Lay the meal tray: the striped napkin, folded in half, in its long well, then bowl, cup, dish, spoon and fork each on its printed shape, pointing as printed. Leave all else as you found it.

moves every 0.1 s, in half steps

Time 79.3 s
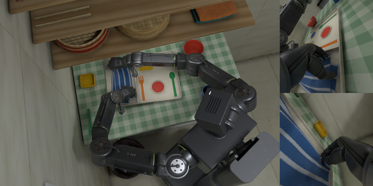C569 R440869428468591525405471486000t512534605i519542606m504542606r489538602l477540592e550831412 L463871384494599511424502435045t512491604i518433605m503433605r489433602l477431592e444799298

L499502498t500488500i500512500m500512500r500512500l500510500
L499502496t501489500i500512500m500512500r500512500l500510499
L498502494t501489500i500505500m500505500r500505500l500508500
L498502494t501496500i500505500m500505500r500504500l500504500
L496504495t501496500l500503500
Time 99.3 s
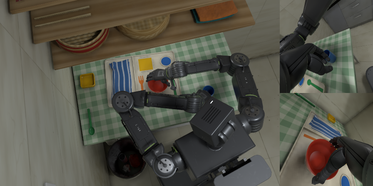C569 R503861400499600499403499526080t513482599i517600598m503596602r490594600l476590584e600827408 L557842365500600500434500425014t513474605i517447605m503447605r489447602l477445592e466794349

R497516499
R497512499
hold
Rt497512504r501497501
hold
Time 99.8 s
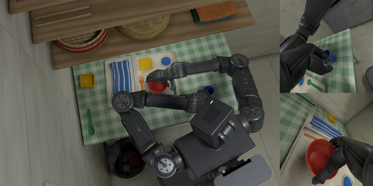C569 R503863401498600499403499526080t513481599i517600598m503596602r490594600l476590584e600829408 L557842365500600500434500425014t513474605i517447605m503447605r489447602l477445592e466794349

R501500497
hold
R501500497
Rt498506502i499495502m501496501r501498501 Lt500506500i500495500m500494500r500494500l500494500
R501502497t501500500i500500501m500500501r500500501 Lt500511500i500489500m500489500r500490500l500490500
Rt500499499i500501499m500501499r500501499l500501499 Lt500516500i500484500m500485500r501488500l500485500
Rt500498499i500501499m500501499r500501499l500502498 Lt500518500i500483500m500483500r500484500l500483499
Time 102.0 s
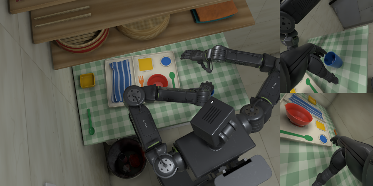C569 R552855426495600502412494547080t513470591i518608591m503608593r489609590l475602574e647817395 L564849380500600499455499411076t513505605i518416605m503416606r489416602l477416588e478795356

R564494533500506500500 L525532554502470499500e550536523
R543496522 L516524535e531524514
R523496510 L509514518e516514507
Le505504502
L500500500502498499500
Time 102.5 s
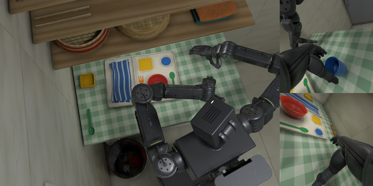C569 R561854431495600502413494550080t513470591i518608591m503608593r489609590l475602574e653814390 L568854388500600499467499406076t513505605i518416605m503416606r489416602l477416588e485800359

hold
hold
L499508496
L499520496
L499530496
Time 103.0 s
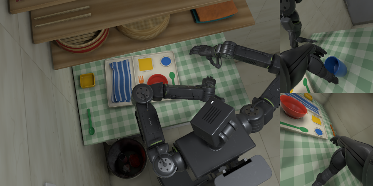C569 R562854431495600502413494550080t513470591i518608591m503608593r489609590l475602574e653814390 L568855388500600500467500405076t513505605i518416605m503416606r489416602l477416588e485800359

L499536496e501536502
L499538496e500548500
L499536496e497552499
L499530496e499548498
L499522498e499536498
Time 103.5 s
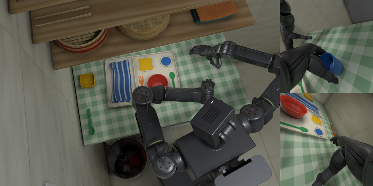C569 R562854431495600502413495550080t513470591i518608591m503608593r489609590l475602574e653814390 L568862387500600500467500405076t513505605i518416605m503416606r489416602l477416588e485809359

L499514498e499524498
Le502512499
hold
hold
hold
Lt500496500i500505500m500504500r500505500l500504502
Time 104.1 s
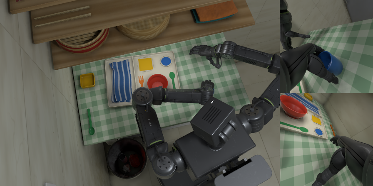C569 R562854431495600502413495550080t513470591i518608591m503608593r489609590l475602574e653814390 L568864388500600500467500405076t513505605i518417605m503416606r489416602l477417588e485812358

hold
Li500504500m500504500r500506500l500504502
Lt500497500i500504500m500505500r500505500l500504502
Lt500497500i500504500r500506500l500504502
Lt500497500i500504500m500505500r500505500l500504501
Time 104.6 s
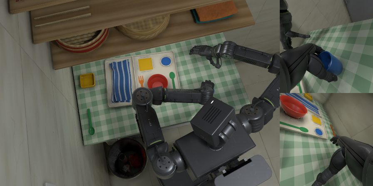C569 R562854431495600502413495550080t513470591i518608591m503608593r489609590l475602574e653814390 L568864388500600500467500405062t513499605i517425606m503423606r489425602l477424591e485812358

Lt500497500i500504500m500505500r500505500l500505501
Lt500497500i500504500m500505500r500505500l500504500
Li500504500m500505500r500505500l500502499
Lt500497500i500504500m500505500r500505500
Lt500502500i500499500m500505500r500505500
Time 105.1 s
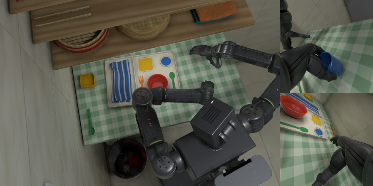C569 R562854431495600502413495550080t513470591i518608591m503608593r489609590l475602574e653814390 L568864388500600500467500405055t513497605i517429605m503430606r489433602l477431592e485812358

Lt500496500i500501500m500501499r500502500l499501499
Lt500489500i500504500m500501499
Lt501483499i500508499m500502499
Lt500486499m500504499
Lt500486499i500509499m500507499r500501500l500502500
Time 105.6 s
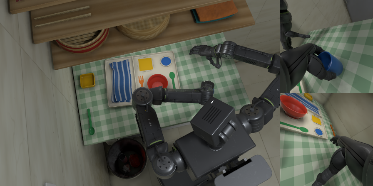C569 R562854431495600502413495550080t513470591i518608591m503608593r489609590l475602574e653814390 L568864388500600500467500405053t513494605i518429605m503429605r489434602l477432591e485812358

L497486499i500510499m501508499r500502500
L493466503l500502500
L474454521i499509500
Re498502501 L447452546500498500500e461446487
L419460574e449446479
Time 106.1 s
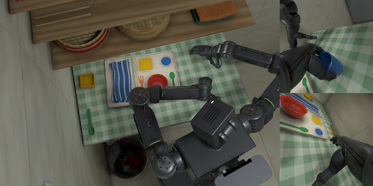C569 R562854431495600502413494550080t513470591i518608591m503608593r489609590l475602574e653814390 L563858392500600500468500405052t513495605i518430605m504430605r489435602l477434591e481808358

Re500502500 L399472593502496499500
L388484604502494499500e436498469
Re500496500 L381492608e447512474
L381500608503494501500e457520478
L381502608503494501500e470512484
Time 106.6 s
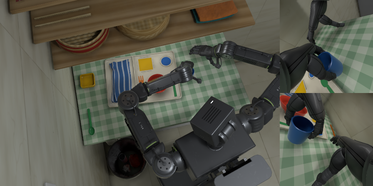C569 R561854431495600502413494550080t513470591i518608591m503608593r489609590l475602574e653814390 L540855415500600500471500404052t513495605i518430605m504430605r489435602l477434591e470804352

L382504606503494501500e484512491
L387504602t501485499m500506499e495514498
L396506592502496499500e503516503
L411506580502496499500e512516508
L430508562e514512509
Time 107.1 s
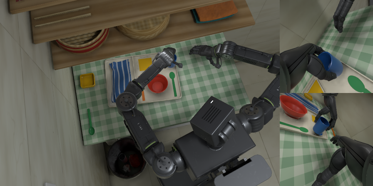C569 R561854431495600502413494550080t513470591i518608591m503608593r489609590l475602574e653814390 L519856435501600500474500404052t513495605i517430605m503430605r489435602l477434591e468807351

L449512546
L468510528
L484506513
hold
hold
hold
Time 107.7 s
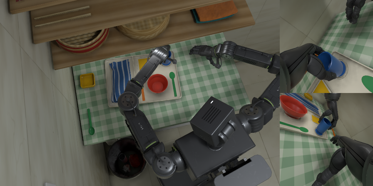C569 R562854431495600502413495550080t513470591i518608591m503608593r489609590l475602574e653815390 L514858440501600500474501403052t513495605i517430605m503430605r489435602l477434591e470809352

L501506497503500501500
L504512499505500502500
L504518499507500502500
L504518499507500502500
L501516497
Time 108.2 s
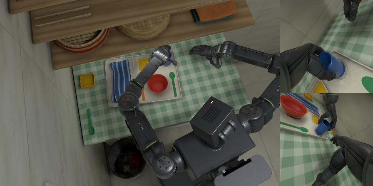C569 R562854431495600502413495550080t513470591i518608591m503608593r489609590l475602574e653815390 L515861440499600503474503403052t513495605i517430605m503430605r489435602l477434591e470810352

L499514498
hold
hold
hold
hold
L500500496t500492500i500504500m500503500
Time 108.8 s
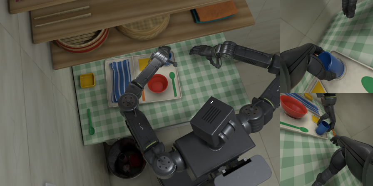C569 R562854431495600502413495550080t513470591i518608591m503608593r489609590l475602574e653815390 L515863440499600504474504403052t513495605i517430605m503430605r489435602l477434591e470811352

Lt500501500i500501500m500501500
Li500499500m500499500r500499500l500499500
Lt500501500i500498500m500498500r500498500l500498500
L499500498t500501500i500497500m500497500r500497500l500497500
L499496498t500502500i500497500m500497500r500496500l500496500
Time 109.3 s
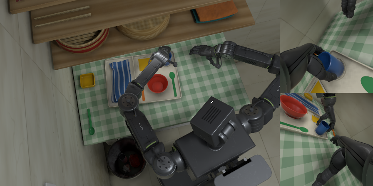C569 R562854431495600502413495550080t513470591i518608591m503608593r489609590l475602574e653815390 L515863440499600504474504403057t513497604i518427605m503427605r489434602l476432591e470811352

L499474496t500508500i500492500m500491500r500487500l501491500
L492450495t500506500i500492500r500486500l501488498
L460434486502496499500r500489500
L424432476502494499500l500495498
L383448464502488499500e427474449
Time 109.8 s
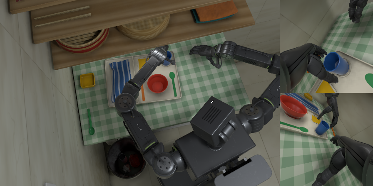C569 R562854431495600502413494550080t513470591i518608591m503608593r489609590l475602574e653815390 L510854439499600505476505403072t513503604i518418606m503419605r489419602l477419589e465807349

L359472458502486499500e419484435
L346494453502482499500e420496428
L344508451502480499500e425504424
L341516450502480499500
L341518450502478499500
